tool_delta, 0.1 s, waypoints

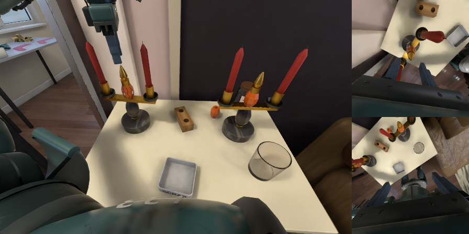R 170 -37 193, 0 100 0, 90 0 -43, 110. L -168 166 422, 0 100 0, 24 0 -97, 48. Base. Head 26 45. Camera 455, 0 70 71, 100 0 0

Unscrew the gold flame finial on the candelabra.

L499502506500500500496 B500500500 E500499
